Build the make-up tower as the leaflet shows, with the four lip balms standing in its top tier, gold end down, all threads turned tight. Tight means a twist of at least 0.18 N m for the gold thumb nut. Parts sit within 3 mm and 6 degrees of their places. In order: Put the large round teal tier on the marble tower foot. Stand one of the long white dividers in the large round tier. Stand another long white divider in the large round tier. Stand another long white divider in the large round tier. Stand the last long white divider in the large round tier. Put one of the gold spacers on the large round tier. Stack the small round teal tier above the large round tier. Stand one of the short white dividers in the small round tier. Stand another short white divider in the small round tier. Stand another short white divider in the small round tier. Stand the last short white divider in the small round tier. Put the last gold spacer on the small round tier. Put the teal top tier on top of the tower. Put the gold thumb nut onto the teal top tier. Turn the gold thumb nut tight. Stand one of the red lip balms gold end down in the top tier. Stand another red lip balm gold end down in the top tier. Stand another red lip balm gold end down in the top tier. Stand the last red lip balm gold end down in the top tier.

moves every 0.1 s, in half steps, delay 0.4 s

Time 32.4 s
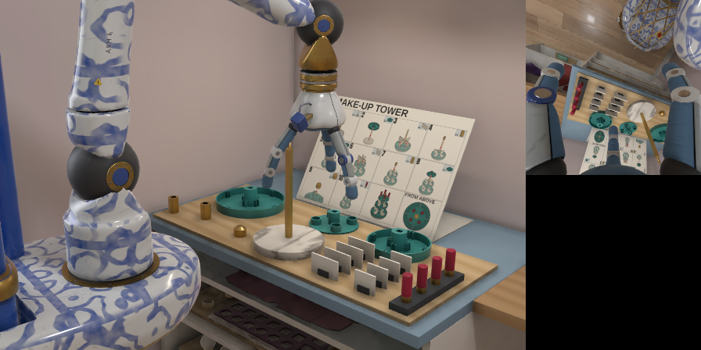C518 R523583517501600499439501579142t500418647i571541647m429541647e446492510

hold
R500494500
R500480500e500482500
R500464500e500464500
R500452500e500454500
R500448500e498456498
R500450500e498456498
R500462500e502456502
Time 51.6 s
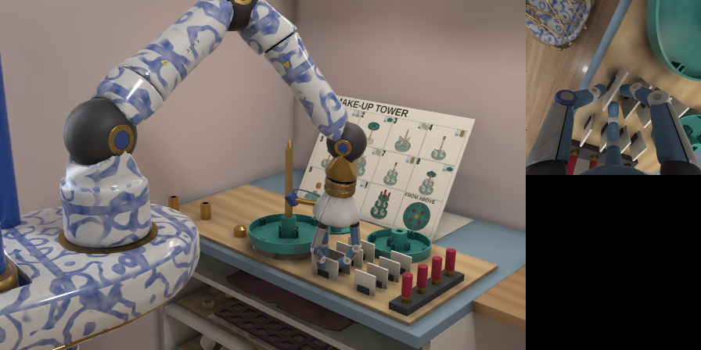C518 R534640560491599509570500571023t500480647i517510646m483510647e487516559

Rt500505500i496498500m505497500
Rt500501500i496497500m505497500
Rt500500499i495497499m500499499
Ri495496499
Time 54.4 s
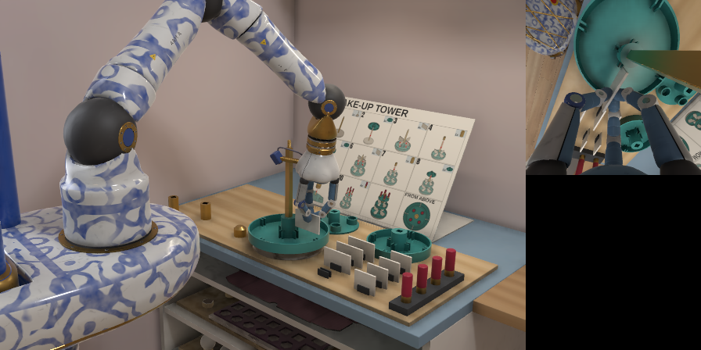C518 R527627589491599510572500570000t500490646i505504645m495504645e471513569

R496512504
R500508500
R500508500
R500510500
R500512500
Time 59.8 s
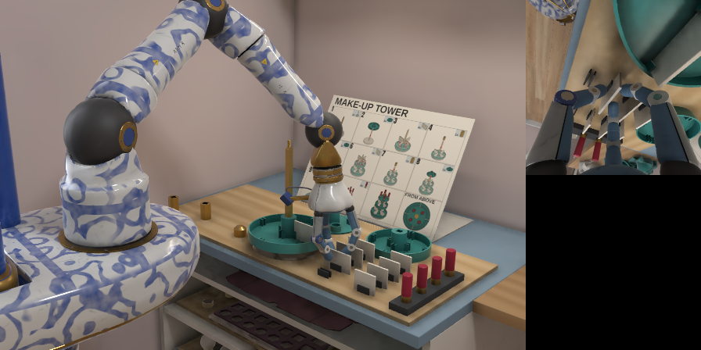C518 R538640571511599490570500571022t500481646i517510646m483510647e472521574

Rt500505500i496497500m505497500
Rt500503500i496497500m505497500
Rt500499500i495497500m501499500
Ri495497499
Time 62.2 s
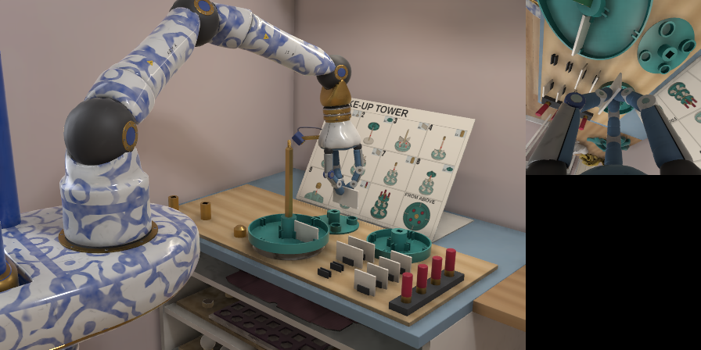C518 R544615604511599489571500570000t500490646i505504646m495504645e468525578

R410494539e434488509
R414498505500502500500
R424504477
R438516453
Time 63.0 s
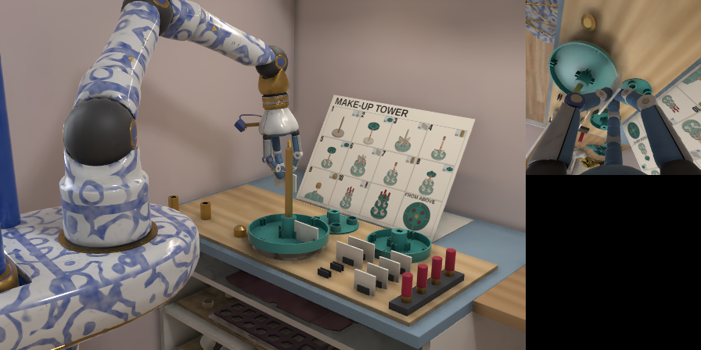C518 R511614621511599490572499570000t500490646i505504646m495504645e445522583

R496534492
R498518498
Re496508506
hold
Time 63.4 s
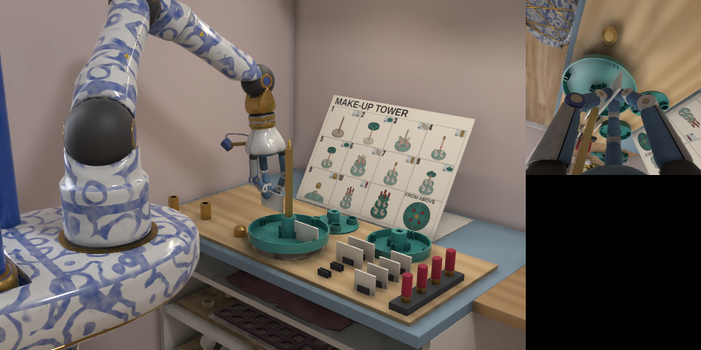C518 R505624612511599490572499570000t500490646i505504646m495504645e440518581

hold
hold
R504504498496502500500
R506510496492502500500
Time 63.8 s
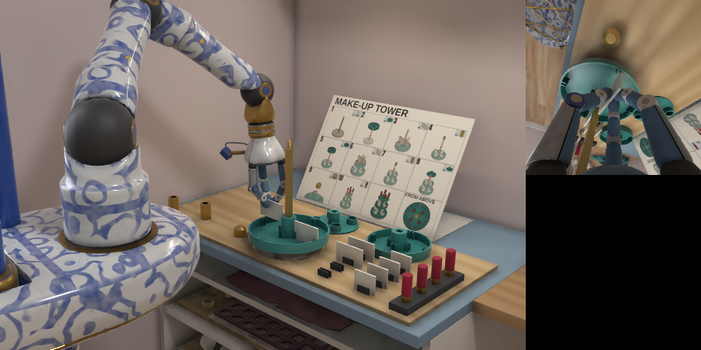C518 R504627612511599490572499570000t500490646i505504646m495504645e440520582

R506512498
R502508500
R500506498
R500508498
R502512500m529482474
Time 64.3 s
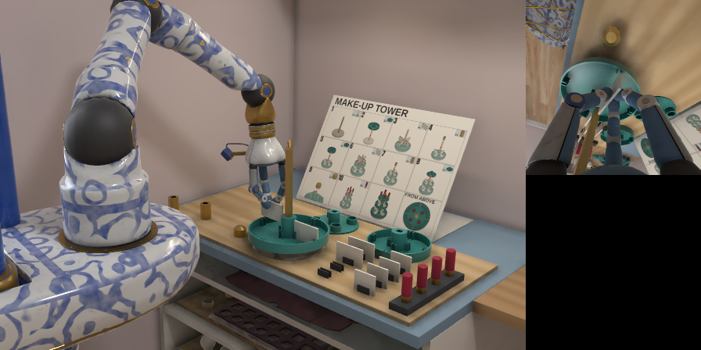C518 R505628611511599487572501569000t500490646i505504646m495504645e440522584

R502512500
R500508500
hold
hold
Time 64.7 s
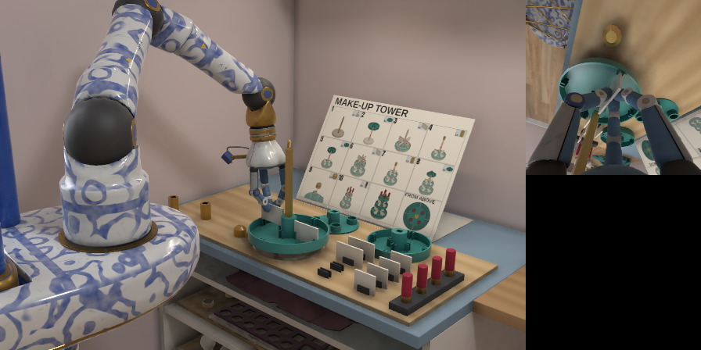C518 R505630611511599486572502569000t500490646i505504646m495504645e440523584

hold
R500504500
R500510500
R500512500
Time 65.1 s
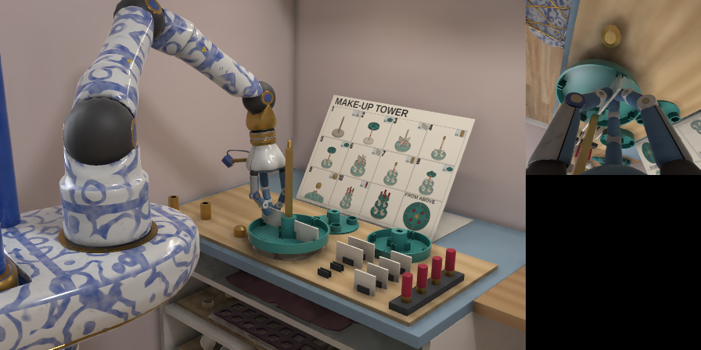C518 R505632611511599486572502569000t500490646i505504646m495504645e441524585

R500510500t500519489i478486482m523486482
Rt500507497i492495495m508495495
Rt500499500i501500500m499500500
Rt500499500i501501500m499501500
Rt500499499i501501499m499501499
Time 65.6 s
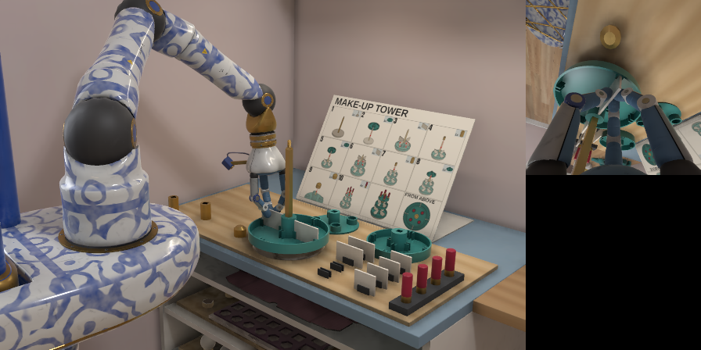C518 R505633612510599486572502569000t500490646i505504646m495504645e441525585

Rt500499499i502501499m499501499
Rt500496500i505502500m495502500
Rt500495500i506502501m495502501
Rm495502501
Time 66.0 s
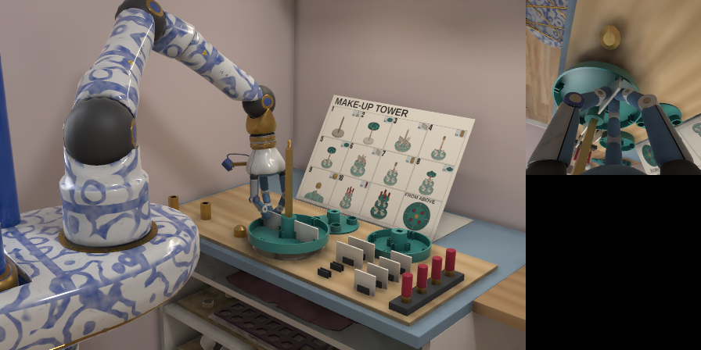C518 R505634612511599486572502569004t500488647i507505646m493506646e441526585

R500500500t500499500m497501501
R500498500t500499500i504502500m496501500
R502484500t500497500i505502500m495502500
R502464500
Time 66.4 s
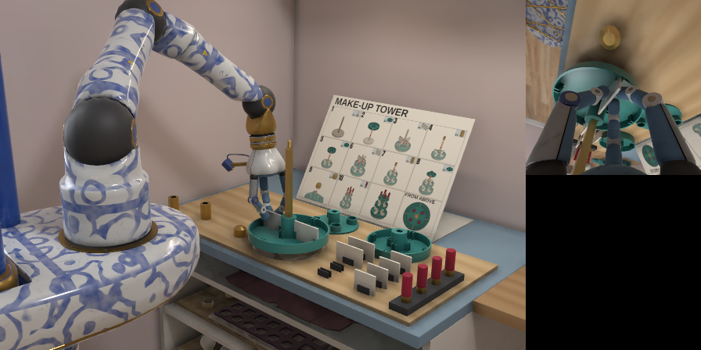C518 R505634612511599486572502569013t500484646i511507646m489507646e441526585

R508438502500500502500
R518420506
R534422508502500502500e516474484
R550436512504500504500e532490490
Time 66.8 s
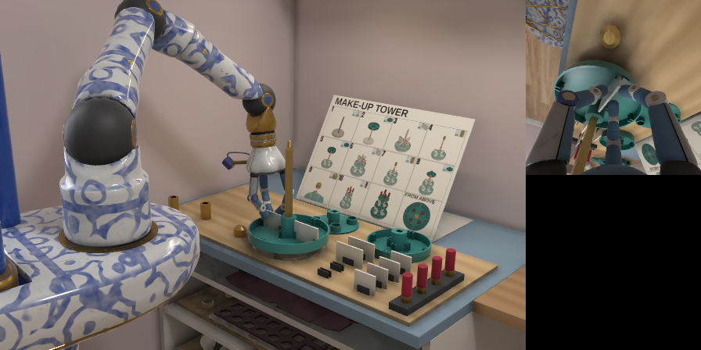C518 R505632612511598486572502569021t500481646i516509647m484509646e441525585

R572464515506500506500
R590488513508500506500
R598506501510498508500
R596514487512498508500
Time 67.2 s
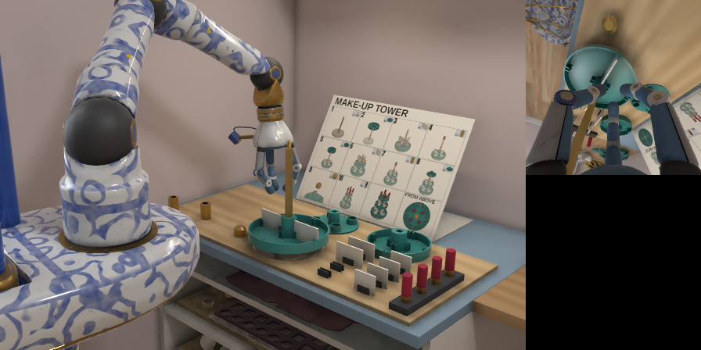C518 R510617613509599488572502569024t500480646i517510647m483510646e442519581

R586516461514500508500
R571514437512500508500
R555514414512498508500e552484466
R543518400512498508500e546480462
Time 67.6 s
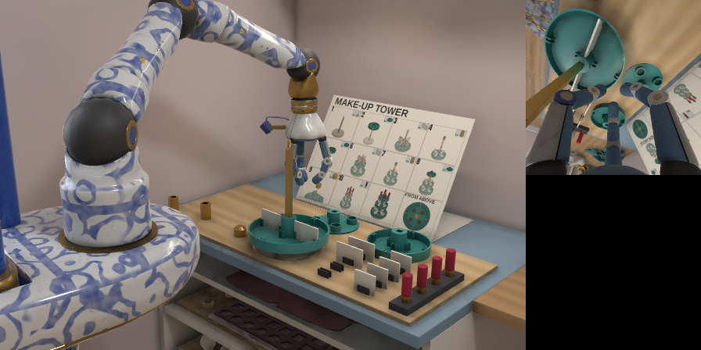C518 R528615614504600493572502570024t500480646i517510647m483510646e457522581

R533526392512500508500e546480458
R527534394510500508500e548486458
R521542404508500506500e548498464
R517548418506500506500
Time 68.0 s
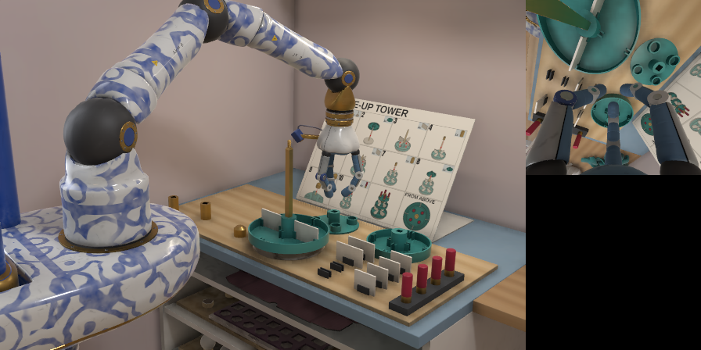C518 R542618600498600501571501570024t500480646i517510647m483510646e472523575

R511546444504500504500
R504536472
R500520490
hold
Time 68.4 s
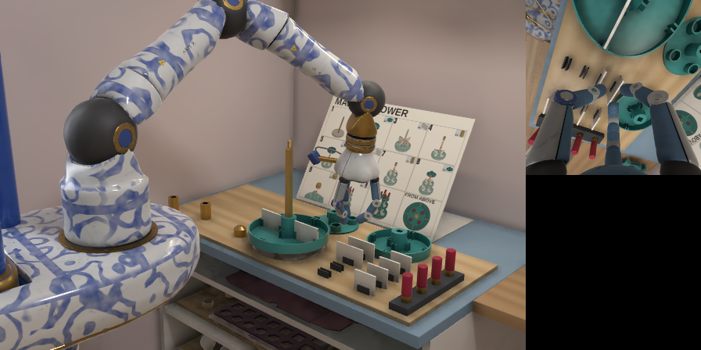C518 R547626580493599508571499570024t500480646i517510647m483510646e482520567

hold
hold
hold
R502508500
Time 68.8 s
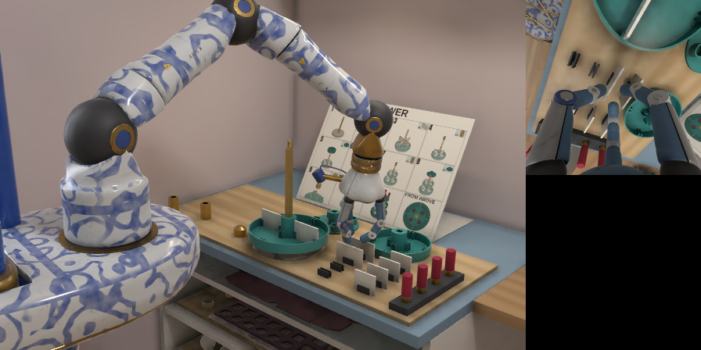C518 R548632574491599510571500571024t500480646i517510647m483510646e488522564

R502518500
R502526500
R500528500
R500526500
R500520500
R500510500
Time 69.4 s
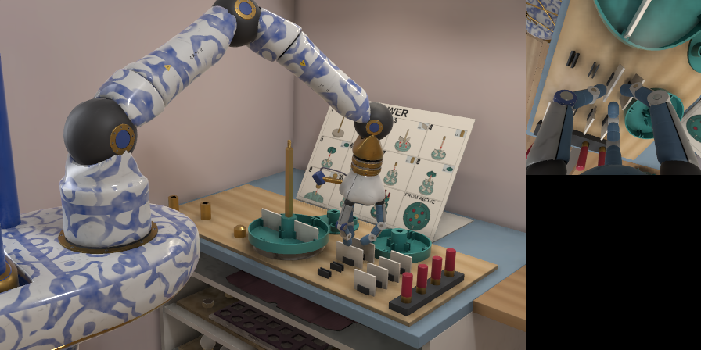C518 R548634574491599509571500571024t500480646i517510647m483510646e488524564

hold
hold
Rt500505500i495498500m504498500
hold
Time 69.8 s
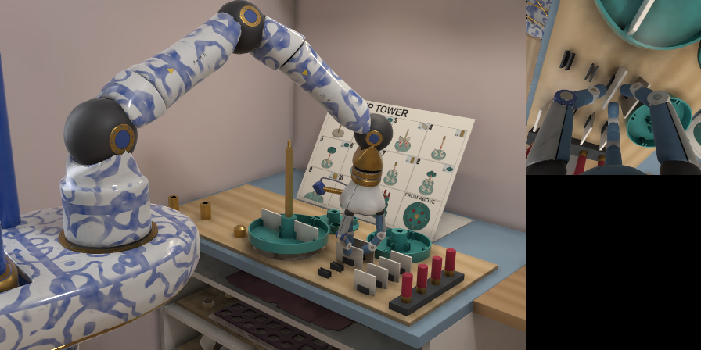C518 R548639574491599509571500571024t500480646i517510647m483510646e490527564

Ri495497500m504498500
Rt500505500i495497500m504498500
Rt500504500i495497500m504498500
Rt500504500i495497500m504498500
Rt500505500i495497499m504497500
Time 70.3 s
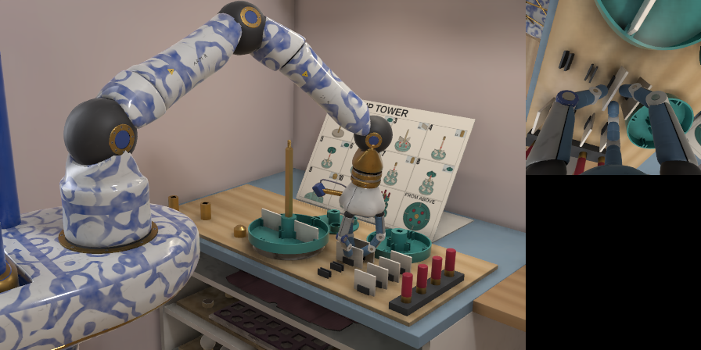C518 R548640574491599509571500571019t500483646i515509647m485509646e490527564

Rt500499500i499499499m504497500
Rt500499500m504497500
Rm505497499
Rt500501499
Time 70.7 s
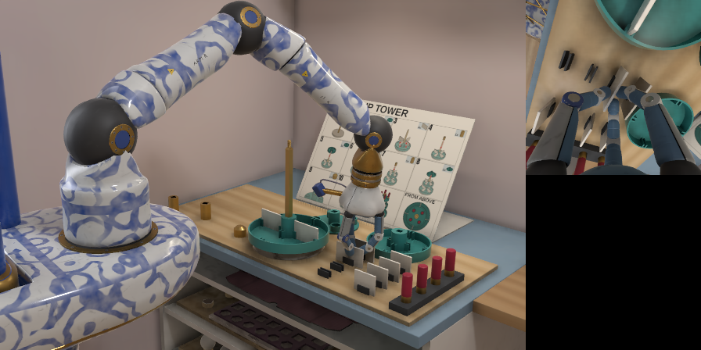C518 R548640574491599509571500571009t500488647i510506647m489507647e490527564

Rt500511495i488493493m512493492
Rt500521489i476486483m522486482
Rt500527483i470482474m529483473
R500492500t500525484
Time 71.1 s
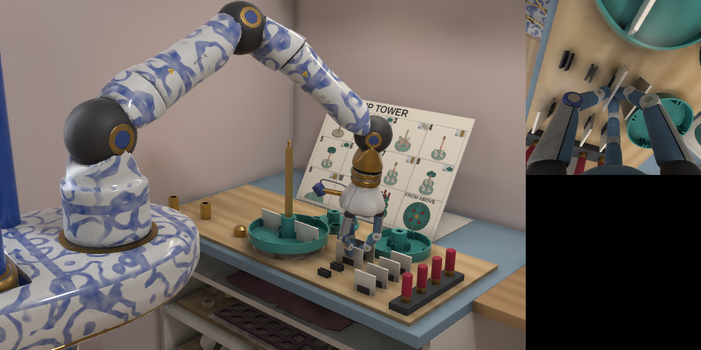C518 R548640574491599509571500571006t500487647i509505646m492505647e490527564

R500476500m528483474
R502460504500492500500
R504448510500480500500
R504446516500472500500e488482500
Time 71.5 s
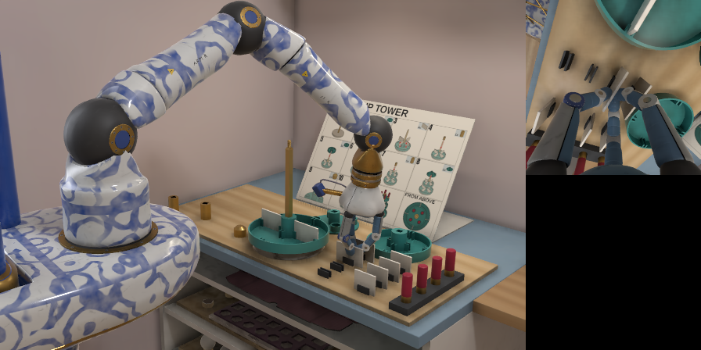C518 R548640574491599509571500571000t500490646i506504645m495504645e490527564

R504452522500466500500
R504462524500462500500
R504468526500460502500
R504470526500460502500
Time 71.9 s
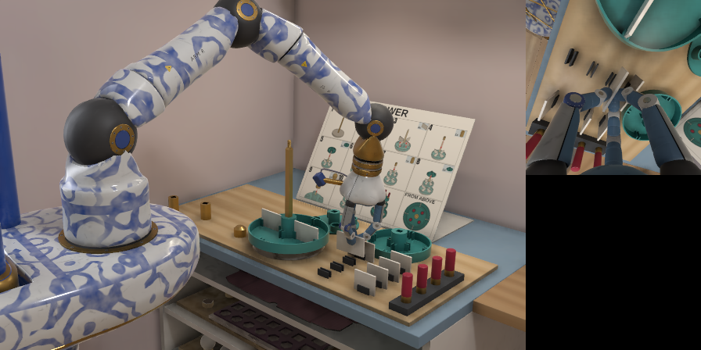C518 R548633575491599509566500575000t500490646i506504645m495504645e488523564

R502472530500462500500
R500472532500462500500
R498472536500462500500
R494474540500462500500
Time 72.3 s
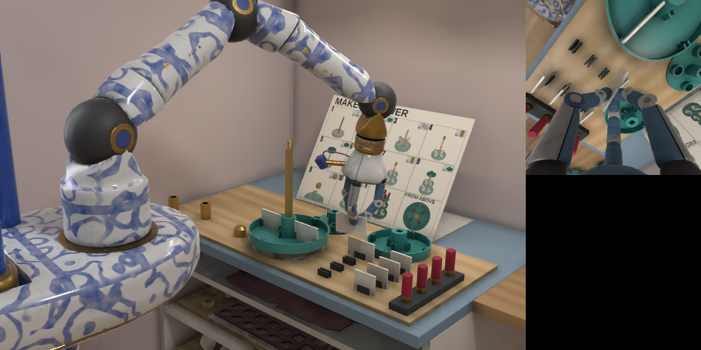C518 R549624580488599506545500590000t500490646i506504645m495504645e487521563

R488478546502462500500
R480480550502462500500e486508520
R474486554500460500500e482508522
R468494552500460500500e482506520
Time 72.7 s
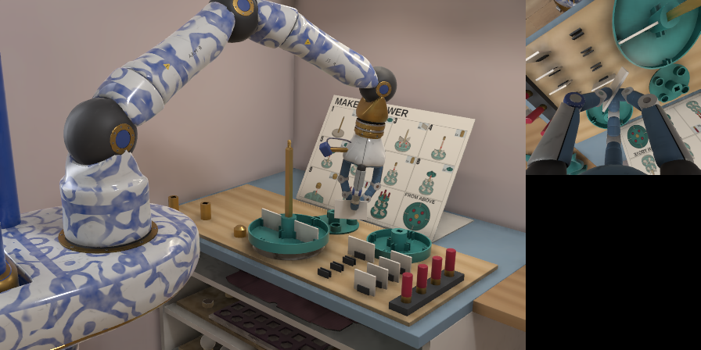C518 R549618586487599502518500598000t500490646i506504645m495504645e487521564

R464502546500462500500
R458508542500462500500
R458514534500462500500
R458518528500462500500
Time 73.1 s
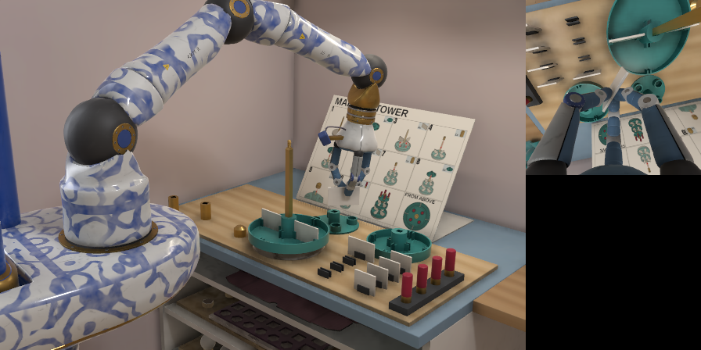C518 R546614597487599499490500599000t500490646i506504645m495504645e484522567

R460522524500462500500
R460528522500462500500
R460536520500462500500
R466538516500468500500
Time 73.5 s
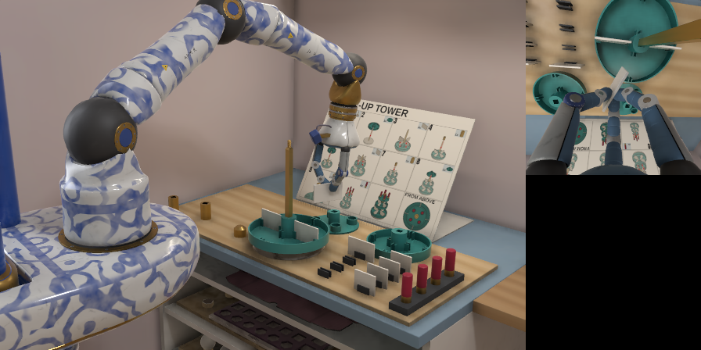C518 R538616605488599495463500593000t500490646i506504645m495504645e480523571

R476536510500478500500
R488526504
R496512500500496500500
hold
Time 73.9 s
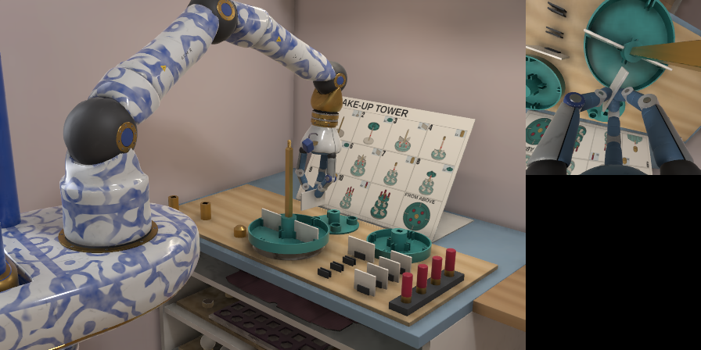C518 R529622610490599491439501579000t500490646i506504645m495504645e476523573

hold
R500500500
hold
hold
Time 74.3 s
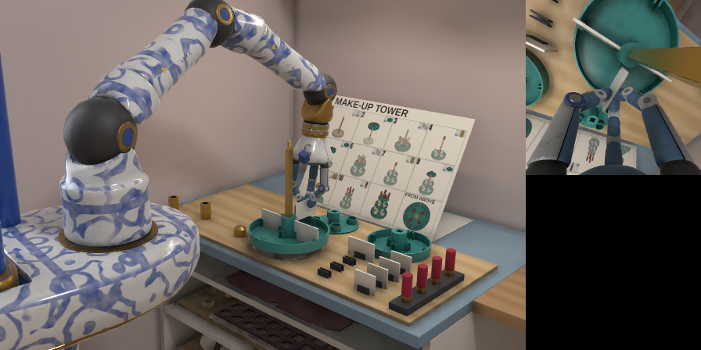C518 R526627611491599490431501572000t500490646i506504645m495504645e475525575

hold
R498506498498502500500
R498512496496502500500
R498514498
R498508500
R500508500
R500508500
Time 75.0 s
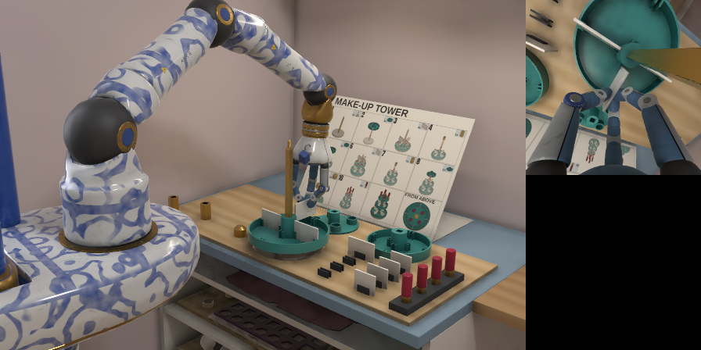C518 R526628611491599490431501573000t500490646i506504645m495504645e475525575

R500512500
R500512500
hold
hold
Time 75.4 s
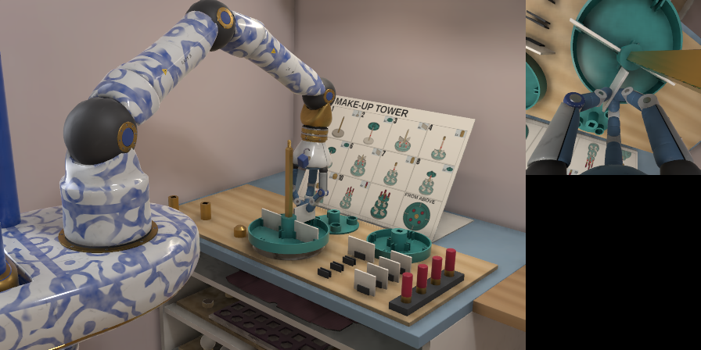C518 R526630611491599489431502573000t500490646i506504645m495504645e475527576

hold
hold
R500500500
R500502500
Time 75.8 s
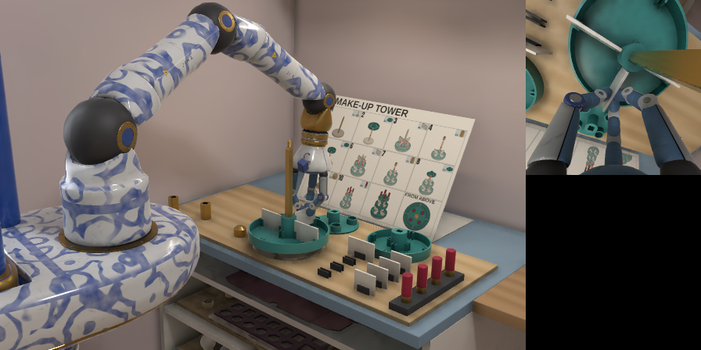C518 R526632611491599489431502573000t500490646i506504645m495504645e476528576

R500508500
R500510500
R500510500
R500508500t500513493i484491489m515490489
Rt500501500i499500500m501500500
Rt500499500i501500500m499500500
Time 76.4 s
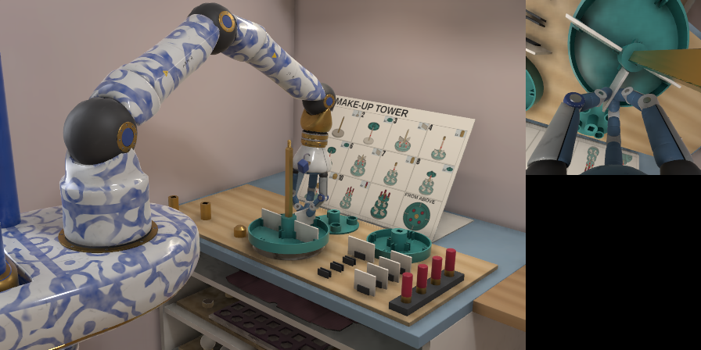C518 R526633611491599489431502573000t500490646i506504645m495504645e476529576

Rt500498500i501500500m499501500
Rt500498499i501500499m498500499
Rt500498499i502501499m498501499
Rt500497499i503501499m497501499
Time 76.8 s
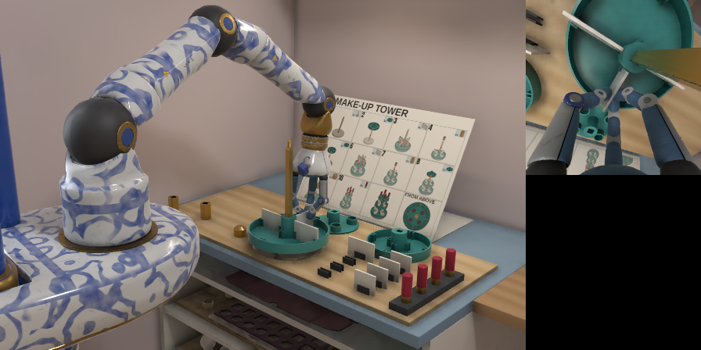C518 R526634611491599489431502573001t500489646i506504645m495504646e476529576

Rt500497500m498501500
Rt500499501i503501501m496502501
Ri503502501m496502501
R500492500i503502501m496502501
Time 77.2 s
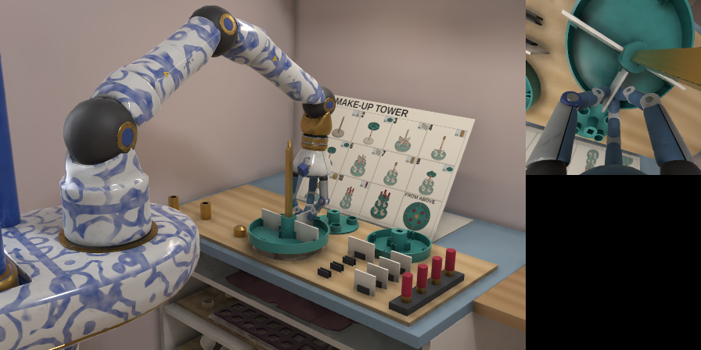C518 R526635611491599489431502573006t500486646i508505645m493505646e476530577

R502476498500502500500i503501501e490490500
R506454494500506498500t500496500i505503501m495502501
R510434490502514498500
R518428482504522498500t500496500
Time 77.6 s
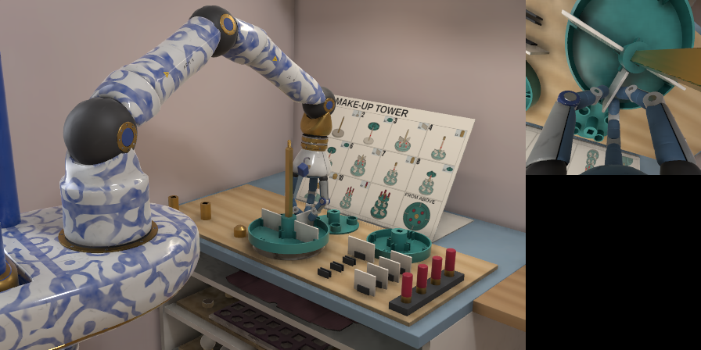C518 R526635611491599489431502573012t500484646i511507645m489507646e476530577

R524438476504530496500i502501500m498501500
R526452474502536494500
R526466474502536494500
R526474474504536494500
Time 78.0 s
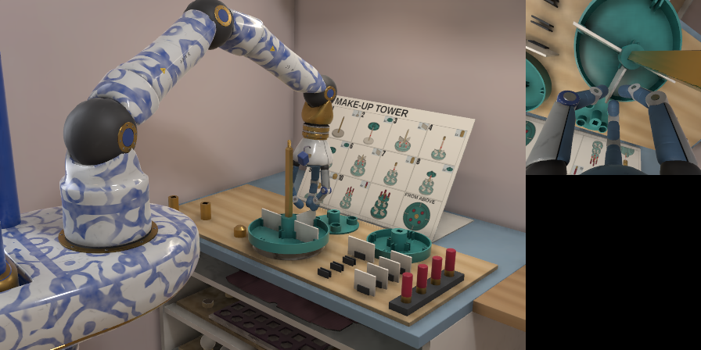C518 R527626610491599490435502576020t500482647i516509646m485509647e474525575

R524482474504536494500
R522484476502536494500
R522488478500536494500
R522492478502538494500
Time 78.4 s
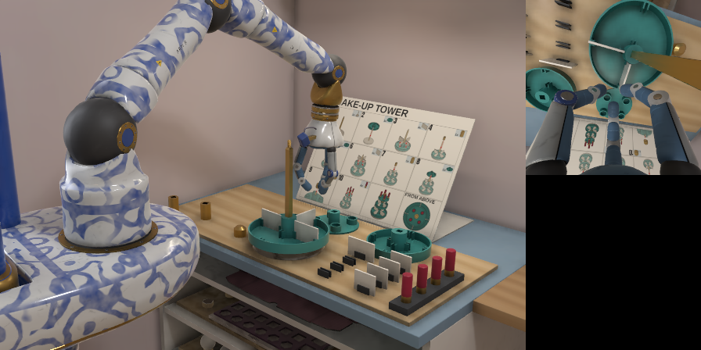C518 R532615605493600494455502589024t500480647i517510646m483510647e474517571

R520496478502538494500e492498502
R518498478500536492500
R516502482498536492500
R518506482500536492500
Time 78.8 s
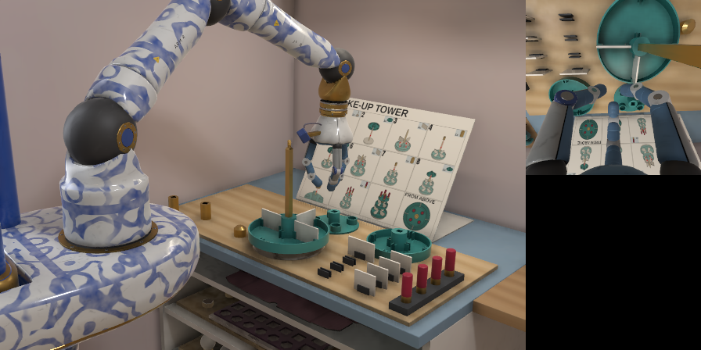C518 R537612600496600498480501598024t500480647i517510646m483510647e474514568

R518510480500536494500
R518514480498536494500
R518516482498536492500
R518520482498536492500
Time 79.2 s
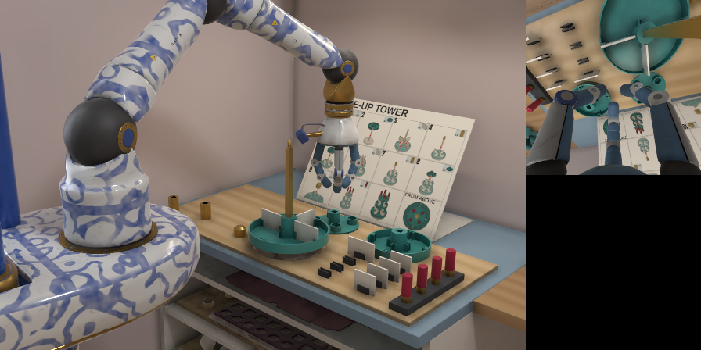C518 R541612596501600499507501600024t500480647i517510646m483510647e472514569

R518522480498536494500
R520526478496538494500
R520532480496538492500
R518542482496534492500
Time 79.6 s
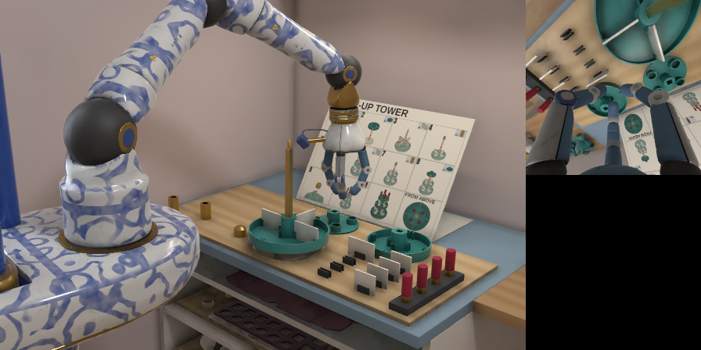C518 R545615592506600498532500595024t500480647i517510646m483510647e472516570

R518554482496532494500e510546522
R514554484498526496500e512546520
R508544492498514498500
R502528496
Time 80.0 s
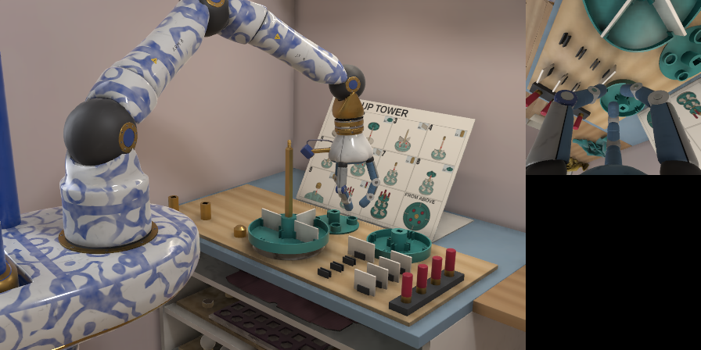C518 R549620588509599494557500582024t500480647i517510646m483510647e473520573

hold
hold
hold
hold
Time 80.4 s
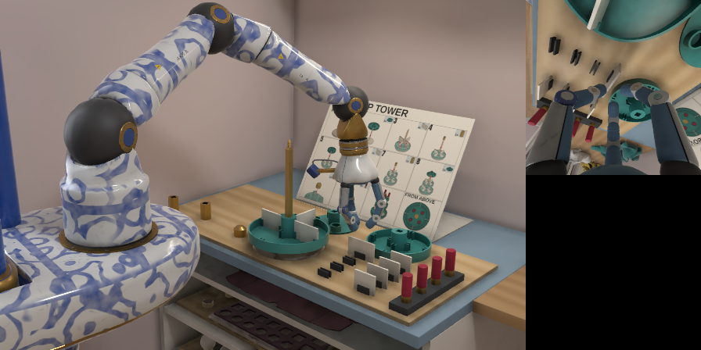C518 R552630585511599490570500571024t500480647i517510646m483510647e475529576

hold
R500514500
R500530500
R502538500
R500532500
R500520500
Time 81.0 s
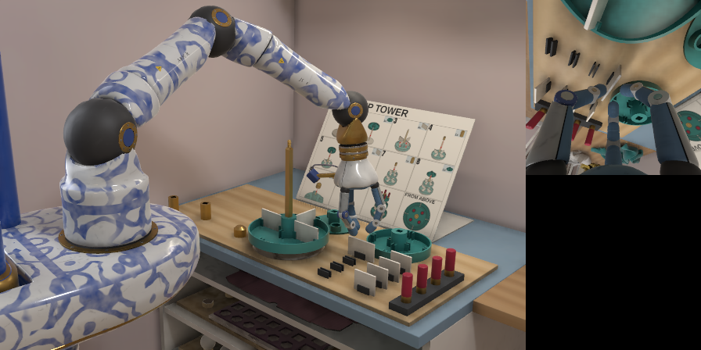C518 R552632585511599490570500571024t500480647i517510646m483510647e476530577

hold
hold
Rt500503500i498499500m503498500
Rt500505500i496498500m505497500
